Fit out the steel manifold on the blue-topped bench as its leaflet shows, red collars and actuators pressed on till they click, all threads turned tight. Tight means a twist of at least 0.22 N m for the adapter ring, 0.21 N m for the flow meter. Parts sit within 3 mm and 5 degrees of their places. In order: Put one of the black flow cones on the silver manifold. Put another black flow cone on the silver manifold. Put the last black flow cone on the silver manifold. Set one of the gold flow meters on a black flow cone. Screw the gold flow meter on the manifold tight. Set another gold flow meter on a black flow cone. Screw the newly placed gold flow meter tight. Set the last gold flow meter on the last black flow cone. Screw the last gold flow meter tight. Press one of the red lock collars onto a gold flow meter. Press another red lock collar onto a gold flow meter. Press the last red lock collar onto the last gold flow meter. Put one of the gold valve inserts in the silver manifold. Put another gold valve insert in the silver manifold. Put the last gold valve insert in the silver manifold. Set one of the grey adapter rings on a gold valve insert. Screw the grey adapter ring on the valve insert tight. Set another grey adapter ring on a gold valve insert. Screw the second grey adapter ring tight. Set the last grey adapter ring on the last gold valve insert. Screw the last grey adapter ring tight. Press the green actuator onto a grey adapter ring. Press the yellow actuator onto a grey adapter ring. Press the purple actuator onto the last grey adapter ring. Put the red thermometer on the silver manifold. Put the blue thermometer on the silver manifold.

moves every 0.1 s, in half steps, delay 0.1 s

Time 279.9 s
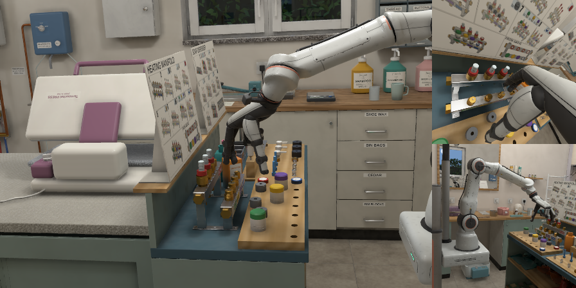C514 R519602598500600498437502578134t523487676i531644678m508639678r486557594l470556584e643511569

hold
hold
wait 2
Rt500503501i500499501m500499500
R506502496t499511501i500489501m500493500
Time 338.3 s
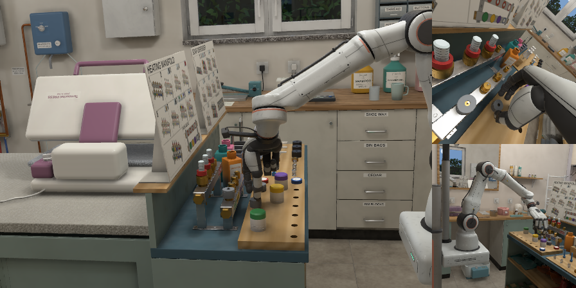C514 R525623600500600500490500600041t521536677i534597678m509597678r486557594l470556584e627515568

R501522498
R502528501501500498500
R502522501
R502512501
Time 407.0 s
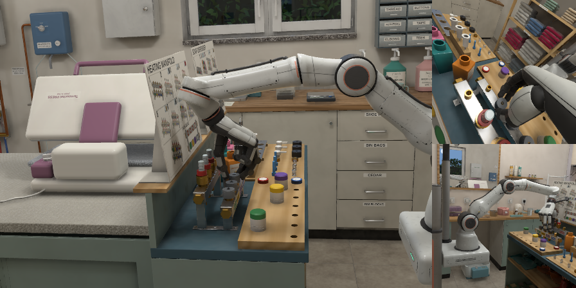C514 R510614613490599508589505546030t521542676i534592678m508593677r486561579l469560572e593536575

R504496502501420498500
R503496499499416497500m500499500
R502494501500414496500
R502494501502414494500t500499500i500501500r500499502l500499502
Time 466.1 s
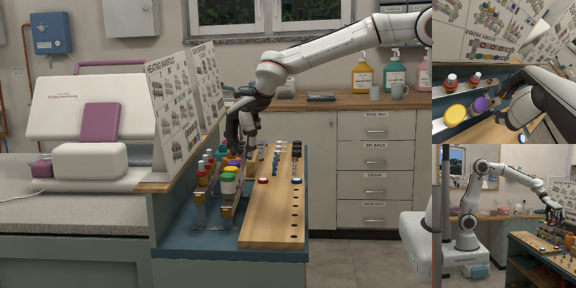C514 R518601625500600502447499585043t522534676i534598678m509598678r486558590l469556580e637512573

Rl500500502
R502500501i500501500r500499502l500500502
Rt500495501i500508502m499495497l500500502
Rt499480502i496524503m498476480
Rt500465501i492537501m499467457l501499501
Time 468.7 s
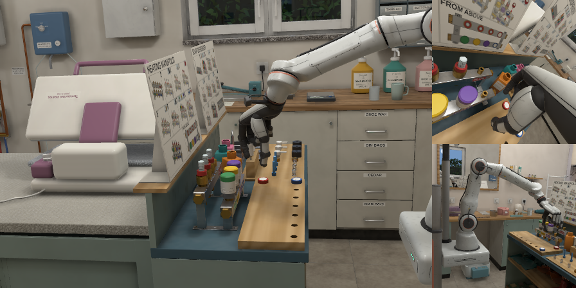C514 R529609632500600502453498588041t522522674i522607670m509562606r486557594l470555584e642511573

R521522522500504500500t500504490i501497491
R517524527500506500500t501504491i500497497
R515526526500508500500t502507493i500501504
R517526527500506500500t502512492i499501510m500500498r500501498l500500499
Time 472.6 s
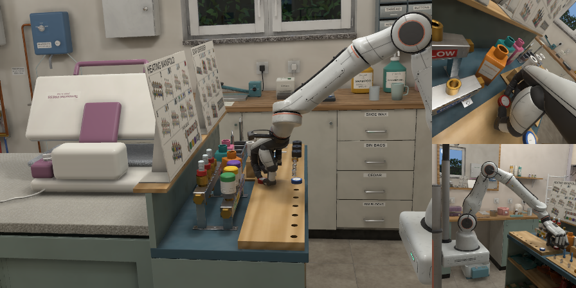C514 R535637653500600502467498594015t524541653i525592655m509561601r486557591l470555582e628516583

R503496499t501515495i502487495m500500495r500500496l501501496
R502480501t501514496r500501496
R502460501m500500496r500501496l500501497
R499442497i502486495m500500496r500501496l500501497
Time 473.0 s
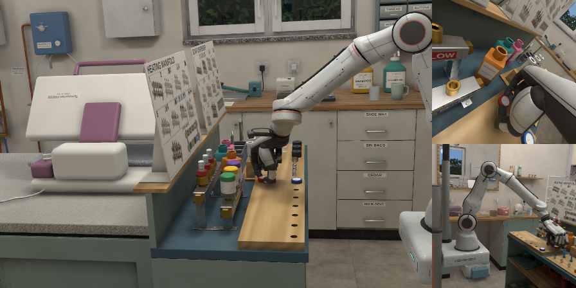C514 R536635653500600502467498594014t524541654i525592655m509561597r486557586l470556578e629515582

R497432492
R485428479m500501496r500501496l500501497
R465426459
R444430446498500499500
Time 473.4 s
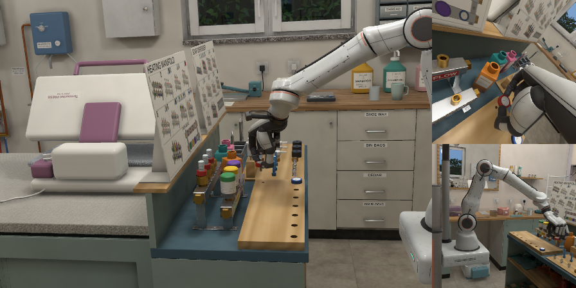C514 R533620650499600502467498594014t524541654i524592656m509562592r486558582l469558574e634513579

R424434442m500502498r499502498l500501498
R412448450496500498500
R400456460
R400462469t502514495r500502499
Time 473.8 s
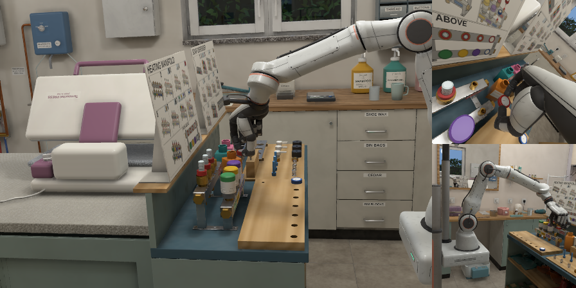C514 R516607638500600501467499595016t524541654i524592656m509564589r486560580l469559572e629515577

R411466474
R432476480
R455492488
R481502494
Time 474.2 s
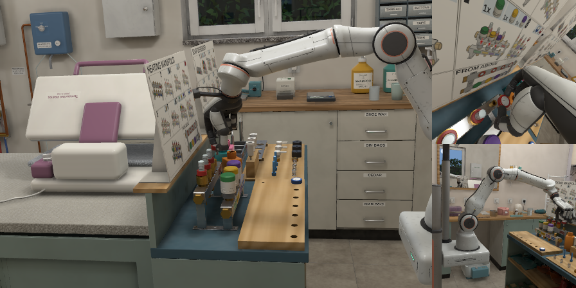C514 R497601633501600501467500594016t525541654i524592656m509564589r486561579l469559572e612522579

R494502498
hold
hold
hold
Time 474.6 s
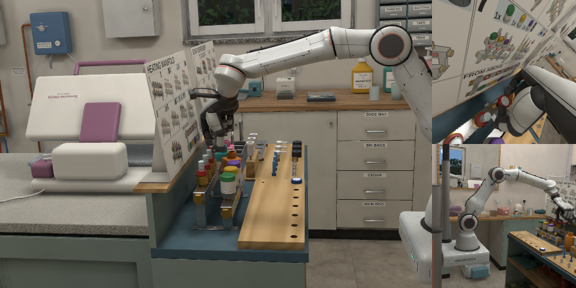C514 R496602632500600500467500594016t525541654i524592656m509564589r486561579l469559572e612522579

R502506501500494500500
R500514500500490500500
R500518500
R503516499
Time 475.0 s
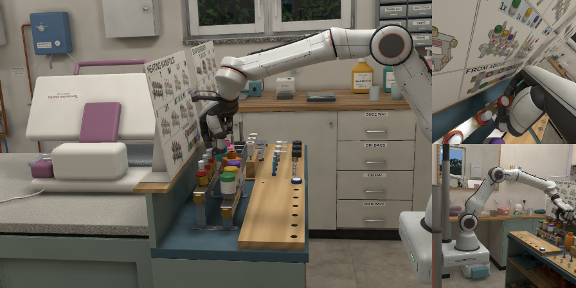C514 R496605632501600500463500593016t525541654i524592656m509564589r486561579l469559572e612522579

R503520499
R503520499
R502514501
hold
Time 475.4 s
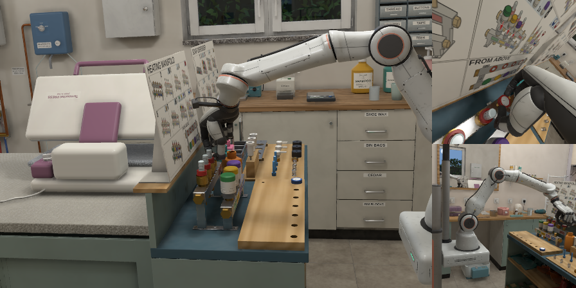C514 R496609632500600500463500593016t525541654i524592656m509564589r486561579l469559572e611522579

R503498499
hold
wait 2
Rt500507497i501493497
R502498501500498500500t500499500i500499500
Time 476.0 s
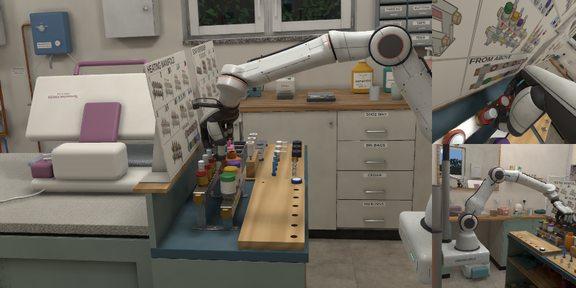C514 R496609632500600500463500593016t525541654i524592656m509564589r486561579l469559572e611523579

Ri500501500
R503492499500498500500t500499500i500501500
R503474499t500499500i500502500
R510458502t500497500i500502500
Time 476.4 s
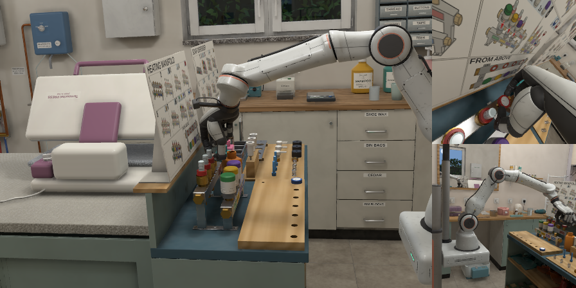C514 R496608632501600500462500592019t524539654i524594656m509564589r486561579l469559572e612522579

R539470510500498500500t499495501i499504500
R571498517500496500500t499497500m500499504r500499502l500499502
R595524522500494500500m500498509r500495505l501497507
R600538525500494500500m500497511r500497509l501498505
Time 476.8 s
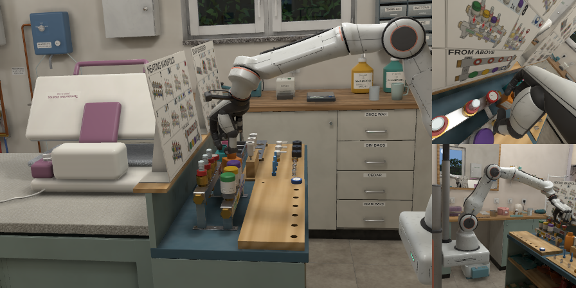C514 R506605635500600501459500591024t524535655i524598656m509563591r486560580l469559573e619518578

R607544525500496500500m500499510r500499505l502497505
R607544525500496500500m500500507r500500503l501499506
R607542525500496500500r500500503
R607544525500496500500m500501502l500501504
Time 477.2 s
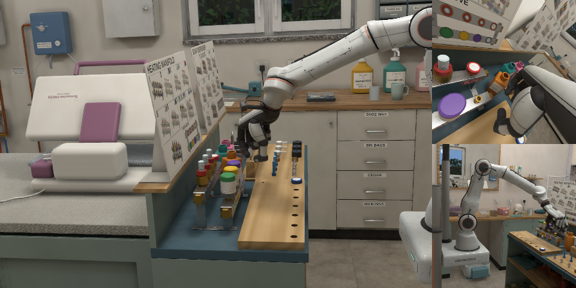C514 R532615641499600501455499589024t523535654i524598656m509561604r486557588l470555582e639512575

R607544523501496498500r500500503l500500502
R603544524501496498500m500500501r500500503l500500502
R597542523501496498500r500500503
R583536520501496498500r500500503l501500501
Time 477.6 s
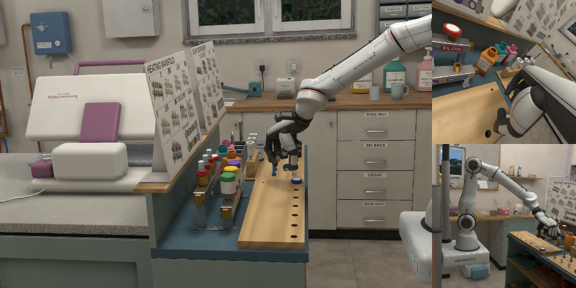C514 R554625646499600501452499588024t523535654i524598656m509562605r486557592l469555585e651510571

R557532513
R532528507
R512516503501500498500
hold
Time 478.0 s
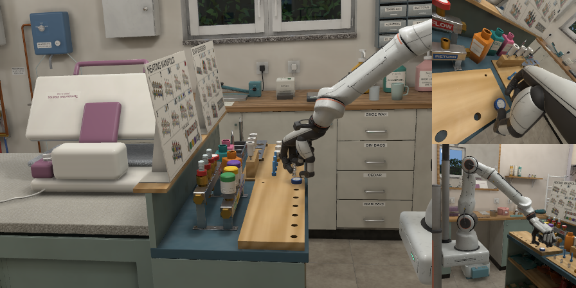C514 R563631648499600501451499587024t523535654i524598656m509562605r486557594l470555585e653510570

R501500498
hold
hold
R500512500502504501500
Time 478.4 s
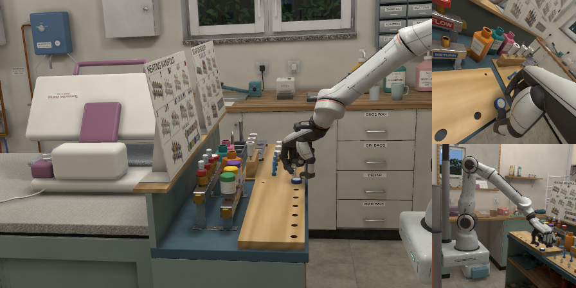C514 R563631648500600501451499587024t523535654i524598656m509562605r486557594l470555585e653510570

R500524500502508501500
R501530498500506500500
R501526498
R500514500
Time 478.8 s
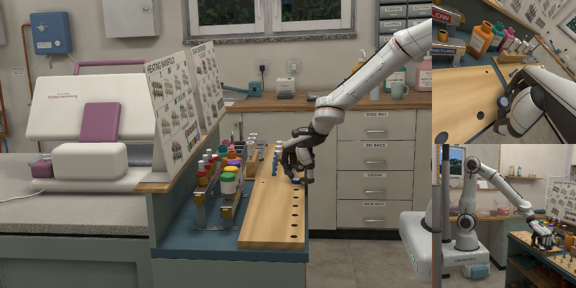C514 R563637648500600501454499589024t523535654i524598656m509562605r486557594l470555585e650510572

hold
Rt500500501
Ri500501501
Rt501503501i500498501
Rt501505501i500496501
Rt501505500
Ri501495500
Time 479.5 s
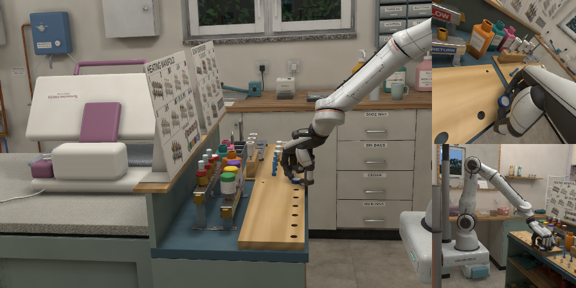C514 R562637648499600501454498589021t524537655i524597656m509562605r486557594l470555585e649510572

Rt501503500i501495500
Rt500502500
Rt500497500i501495500
Rt500501499i500497499r500500499l500500499
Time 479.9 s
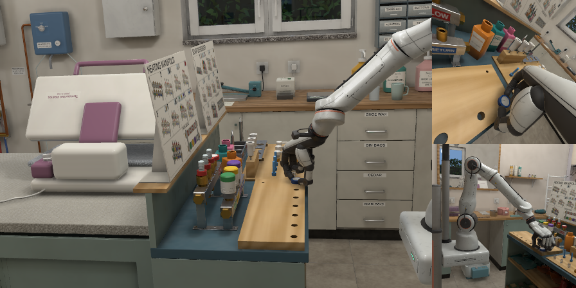C514 R562637648499600502454498589017t524539655i524594656m509562605r486557594l470555585e649510572

Rt500507497i501492497m500500496r500500496l500500497
Rt501514495i502487494m500499495l501500496
Rt501514495i502487495r500500496l501501496
R503498499t502515495i502486495m500500495r500500496l501501496
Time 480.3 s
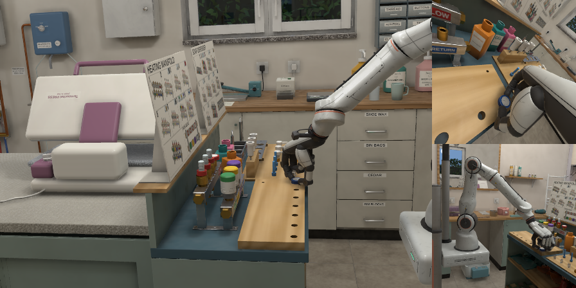C514 R562637648499600501454498589015t524541653i525592655m509561601r486557590l470556581e649510573

R503492499t502514496m500500495r499500496l501501496
R501478498r499501496l501501497
R498464499t502514495m500500496r500501496l500501497
R487458495m500500496r500501496l500501497
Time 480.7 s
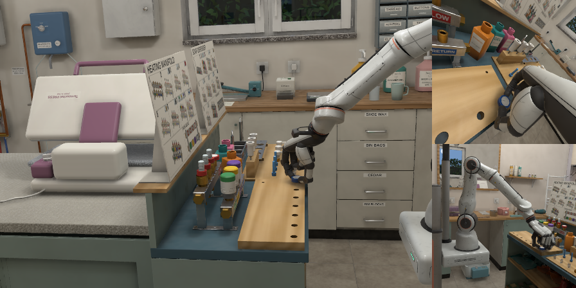C514 R562633648499600502454498589014t524541654i525592656m509561595r486558585l470557577e652510571

R469458487
R440458477498498499500m500501497r499501497l500501497
R415460469
R403462463498498499500m500502498r500502498l500501498
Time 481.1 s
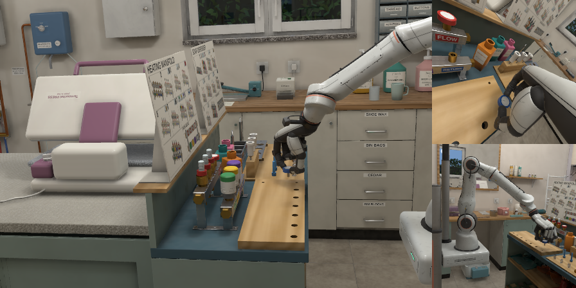C514 R553625644499600501454499589015t524541654i525591656m509562592r486558581l469558574e652510571

R399460462498496499500
R397458461m500502498r500502499
R401460463
R407462463497496501500
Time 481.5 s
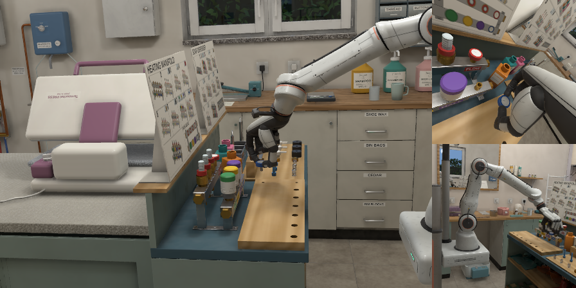C514 R528615635501600501452500588016t524541654i525591656m509564589r486560580l469559572e638512575

R418466468
R444482479
R466498488
R487504495
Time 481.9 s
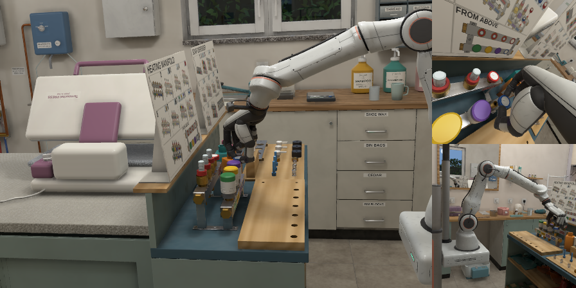C514 R515611630501600500451501587016t524541654i525591656m509564589r486561580l469559572e630514576

hold
hold
hold
hold
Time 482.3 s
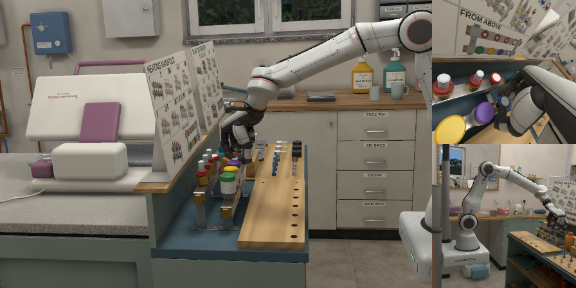C514 R513612630500600500451500587016t524541654i525591656m509564589r486561580l469559572e628515576

hold
R502506501
R503514499502500501500
R504518500
R503518499
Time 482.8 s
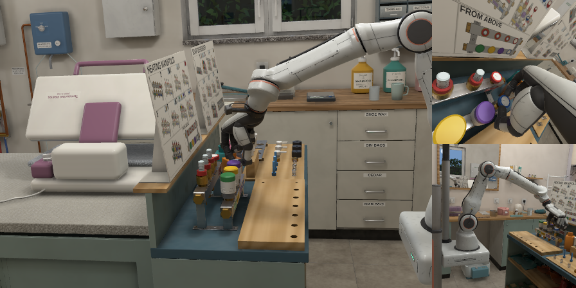C514 R514614629500600500451500587016t524541654i525591656m509564589r486561580l469559572e628515576

R502520501
R502520501
R502512501500500500500
hold
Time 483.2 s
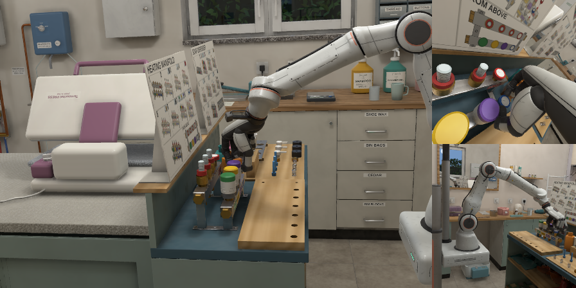C514 R514619630500600500451500587016t524541654i525591656m509564589r486561580l469559572e626515577

hold
hold
R503498499500498500500t501507498i501493498
Rt501500500i500499500
R502498501500498500500t500499500i500501500
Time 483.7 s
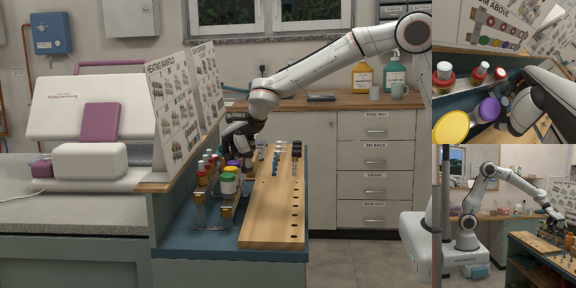C514 R514619629501600501450500587016t524541654i524592656m509564589r486561580l469559572e627515577

R502494501500498500500t500498500i500501500
R502476501t499498499i500502499
R506458500500496500500t499497500i500502499
R532448502500484500500t498492503i499509502m500498506r500500504l501498504
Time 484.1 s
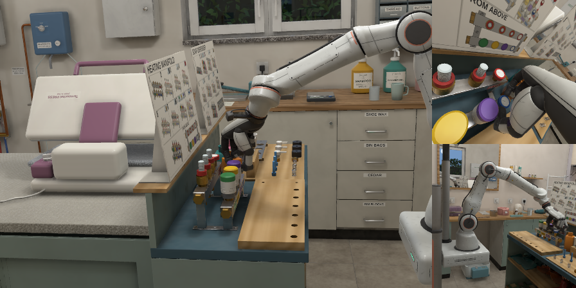C514 R514614630501600501448500586021t524537654i524594656m509564589r486561580l469559572e629515576

R559452505500472500500t496488512i497513513m500497510r500498505l500498504
R572460509499466502500t497487518i498513520m500497511r500497510l501498508
R574468509497464501500t501486517i498516517m500500509l501498506
R572470509498464499500t502487510i500513509m500501506r500500505l500500504
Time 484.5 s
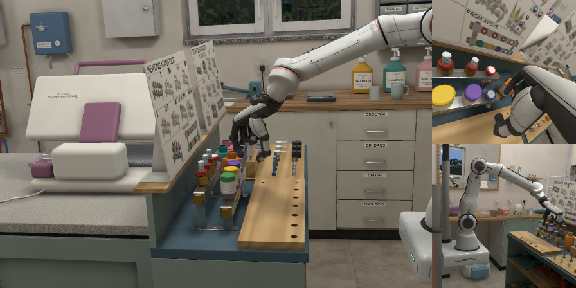C514 R528606631500600501429500571044t521522672i521612675m509561601r486557589l470556580e646511572

R570472508498464499500t501491504i500510503m500501504r500500503l500500502
R569474507498466499500t500496501r500500503l500500503
R567474506498468499500t500497501
R564474507498468499500t499498500m500500501r500500502
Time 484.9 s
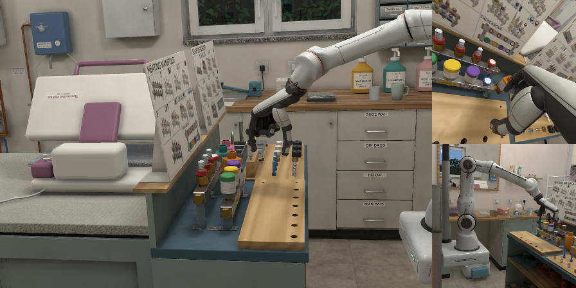C514 R542600633500600501413499550058t522513677i521622678m509562605r486558593l469556584e658510566

R566474508499466497500t499498500l501500501
R569474507499466497500
R567474506496468498500
R560476506496470498500
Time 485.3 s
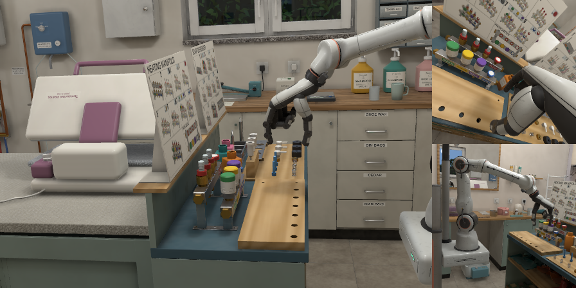C514 R557594635499600501404499527060t521511677i521622678m509562605r486558594l470556584e664511560

R545482506499476497500
R523490503499488497500
hold
R500502500497500497500
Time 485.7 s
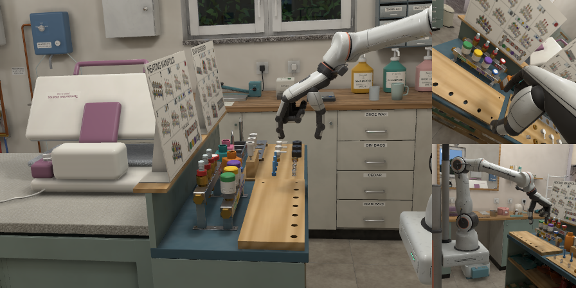C514 R563592635499600501401499516060t521511677i521622678m509562605r486558594l470556584e664511558

hold
hold
hold
hold
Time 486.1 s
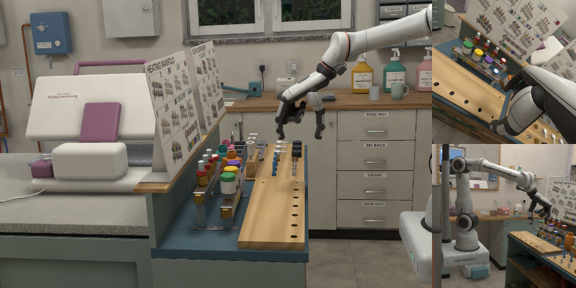C514 R563592635500600500401500516060t521511677i521622678m509562605r486558594l470556584e664511559

hold
hold
hold
hold
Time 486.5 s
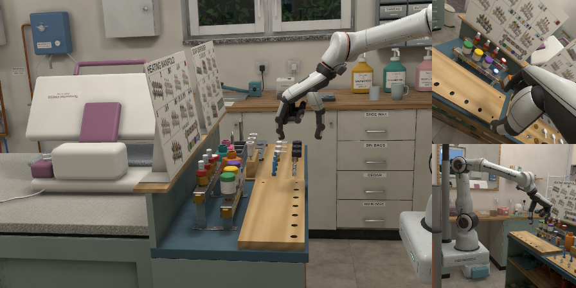C514 R563592635500600500401500516060t521511677i521622678m509562605r486558594l470556584e664511559

hold
hold
hold
hold
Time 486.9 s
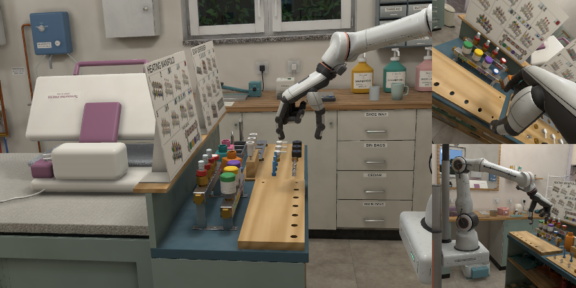C514 R563592635500600500401500516060t521511677i521622678m509562605r486558594l470556585e664511559

done
